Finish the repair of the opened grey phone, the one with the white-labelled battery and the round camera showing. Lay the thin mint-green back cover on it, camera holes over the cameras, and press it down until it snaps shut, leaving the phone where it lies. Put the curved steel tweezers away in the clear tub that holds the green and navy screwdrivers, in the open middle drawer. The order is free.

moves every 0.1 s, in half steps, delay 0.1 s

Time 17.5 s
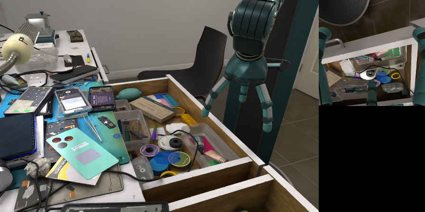C529 R552575381500600500456500410148t500416653i573542653m427542653e576491416

hold
R492498499500512500500t500506500i495497500m505497500
R477494497500530500500t500508501
R462490493500548500500t500504501i495497502m505497502
R454486492500560500500t500500499i499500500m501500500
R447484491500570500500t500501499i497498499m503498499
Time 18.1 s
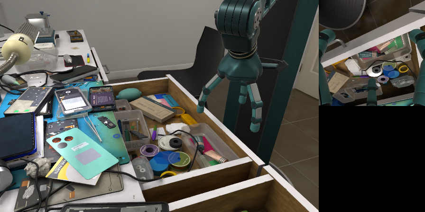C529 R546573380500600500432500427140t500422653i568539654m432539654e572489414

R442482489500576500500t500502499i498499499m502499499
R436482488500584500500t500504500i498499499m502499499
R434482488500588500500t500504501i497498501m503498501
R431480489500594500500t500508502i490494502m510494502
R427478487500598500500t500499500i499499500m501499500
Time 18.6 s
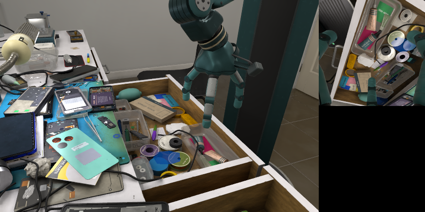C529 R529569377500600500400500493128t500427653i562536653m438536653e560486413

R425478488500602500500t500503501i494497501m506497501
R421478487499604502500t500497499i505503499m495503499
R421476487499604502500i504502499m496502499
R423476488500604500500
R423478488500604500500
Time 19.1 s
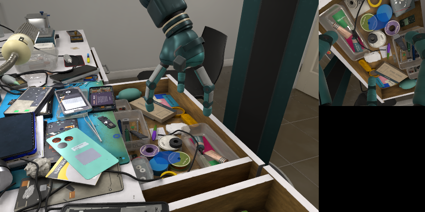C529 R510563373500600501434500575130t500426653i563537653m437537653e553484415

R424478486499602502500
R426478486499600502500
R429480488499596502500
R431480489501592503500
R436482488501586503500
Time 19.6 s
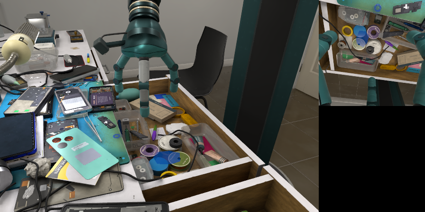C529 R491558370501600500516500599131t500426653i564537653m436537653e550483415

R443482487501578503500
R448484489501572503500
R454486490501562503500
R460488492499554502500
R473492493499538502500
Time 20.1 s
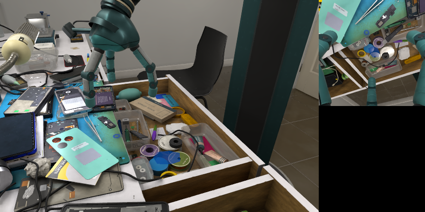C529 R478554368500600500566500575131t500426653i564537653m436537653e547480412

hold
R498500499
hold
Ri499500500m501500500
Ri492496502m508496502
hold
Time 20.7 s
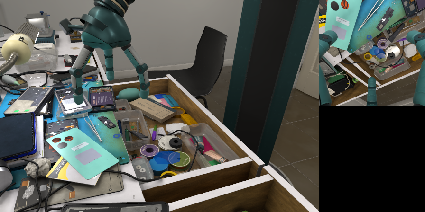C529 R476553367500600500575501567129t500426653i563536653m437536653e545478410

Ri492496502m508496502
Ri492496501m508496501
Ri492496501
Ri492496501m505497500
Ri492496501m504498500
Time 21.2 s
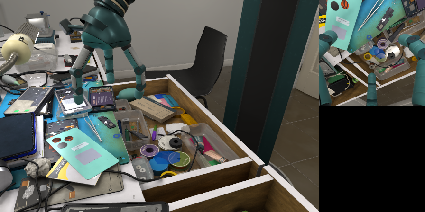C529 R476553367500600500575501567111t500426653i551529655m448530655e545478410

Ri492496500
Ri492496500m503498500
Ri492496500
Ri493496499m502499499
Ri493496499
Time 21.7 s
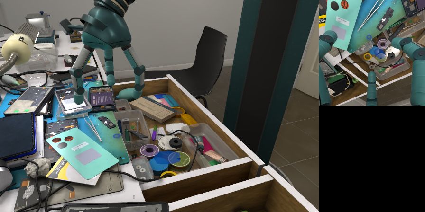C529 R476553367500600500575501567100t500426653i540523656m452528655e545478410

Ri493496499m501499499
Ri493496499m502499499
Ri494497499m502499499
Rm502499499e502510501
R500498500i497498499m502499499e504520502
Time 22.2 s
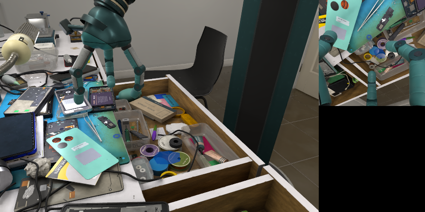C529 R476553367500600499575501567091t500426653i531518654m455526653e545479410

Ri498499499e506526502
Re504526502
Re504530502
Re504534502
Re504538502
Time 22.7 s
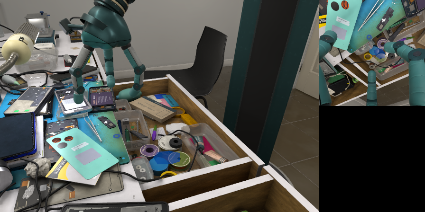C529 R476553367500600500575501567089t500426653i529517653m456525652e547486411

Re502540501
Re500542500
Re500542500
Re498542499
Re496540498
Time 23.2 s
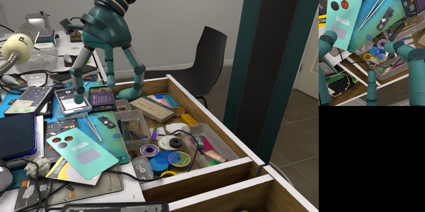C529 R476553367499600499575501567089t500426653i529517653m456525652e547495411

R500498500e494540498
Re494538498
Re493538495
Re492536494
R500500500e492536494
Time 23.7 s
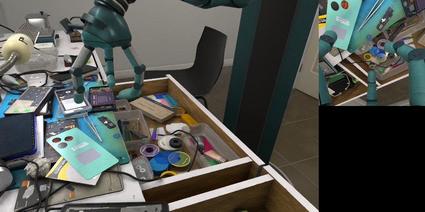C529 R476553367499600500575501567089t500426653i529517653m456525652e546507411

Re492536494
Re490536494
Re490536494
R500500500e488534493
Re488532493
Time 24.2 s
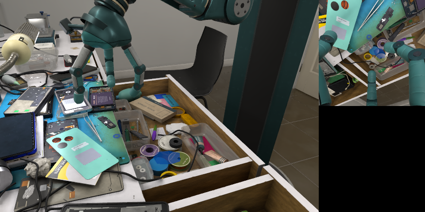C529 R476553367500600499575501567089t500426653i529517653m456525652e545515410

Re488532493
Re488530493
Re488524493
R500500500e492518494
Re493512495
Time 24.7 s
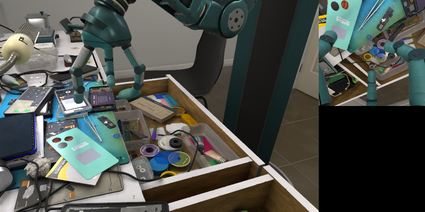C529 R476553367500600500575501567089t500426653i529517653m456525652e542523408

R500502500
Re494506498
hold
hold
hold
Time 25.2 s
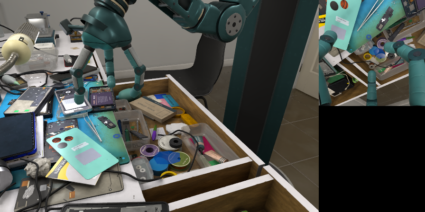C529 R476553367500600500575500567089t500426653i529517653m456525652e541525408

hold
R478538486501502503500
R456574471502502505500
R448586463501502507500
R450576464501502507500
R457558469
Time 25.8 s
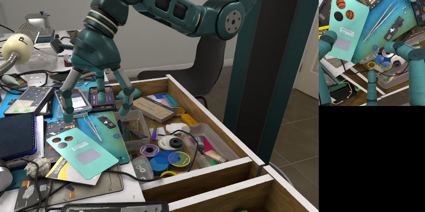C529 R469564363498600501575501566089t500426653i529517653m456525652e539523406

R465538475
R478520485
hold
hold
hold
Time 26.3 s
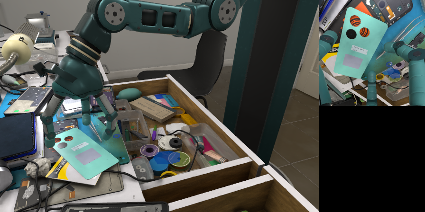C529 R461573358496600501576502565089t500426653i529517653m456525652e534518402

R501510498499500502500
R501520498497500503500
R503524499
R502518501
R500512500
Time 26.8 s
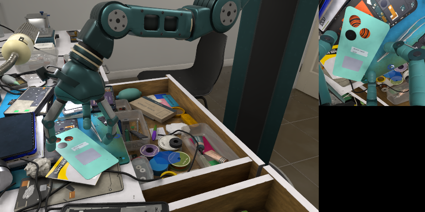C529 R462577357494600500576504565089t500426653i529517653m456525652e535519403

R500508500
R500504500
hold
hold
hold
Rt500513502
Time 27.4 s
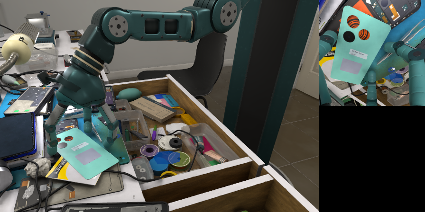C529 R462578357494600500576504565089t500426653i529517653m456525652e535519403

hold
Rt500513502
Rt500513501
Rt500513501i498499499m501500500
Rt500513500
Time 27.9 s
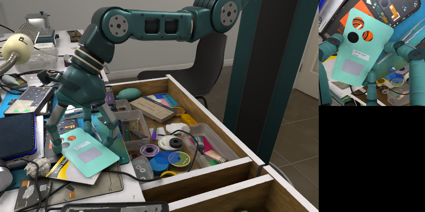C529 R462578357494600500576505565081t500438655i529517653m456525652e535519403

Rt500513499m502499500
Rt500513499i498499499
Rt500514499m503498500
hold
hold
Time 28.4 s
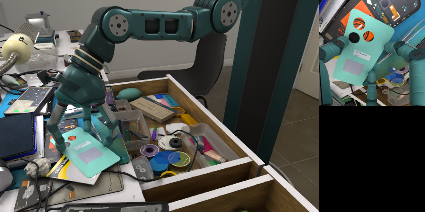C529 R462578357494600499576505565076t500446655i530517652m456525652e535519403

hold
R502500501
R502498501
R500494500
R500490500
R500484500
R500478500
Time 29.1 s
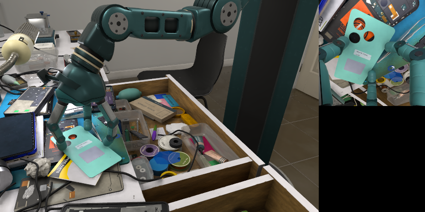C529 R462577357494600500576504565075t500446655i530518652m457525652e535519403

R500476500
hold
R500494500
hold
hold
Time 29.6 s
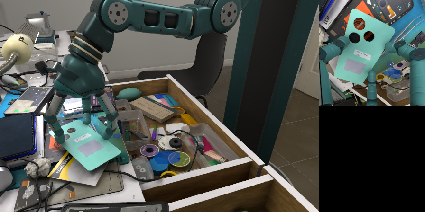C529 R462573357494600500576504565075t500446655i530518652m457525652e535519403

R492500520500502500500
R483500541500506500500
R477500562501510498500
R473500571499512497500
R469500580499514497500
R467502586498514499500
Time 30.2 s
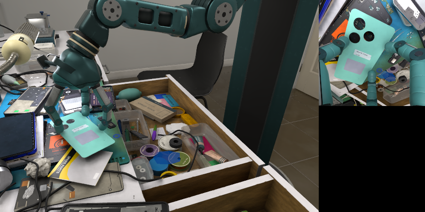C529 R457573368495600500579504561075t500446655i530518652m457525652e534520408

R464502591500514500500
R465500594500516500500
R464500593501516498500
R464500591499516497500
R467500584498514499500
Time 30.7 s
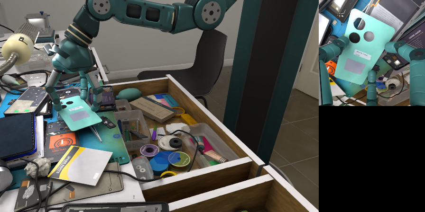C529 R448573394497600500587503548075t500446655i530518652m457525652e528519419

R471500577500512500500
R475500565500510500500
R480500553500510500500
R490500530
R495498511
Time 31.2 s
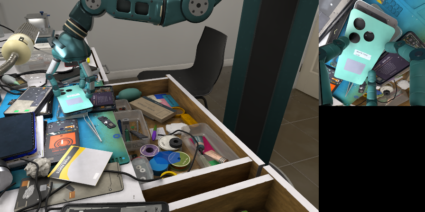C529 R442573410497600499592503540075t500446655i530518652m457525652e525516425

hold
hold
R501504498
R498508499498498499500
R498508499
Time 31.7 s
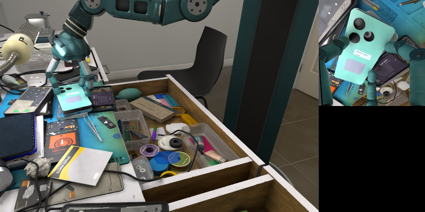C529 R441574411497600499592503539075t500446655i530518652m457525652e524516426

R499506502
R502506501
hold
hold
hold
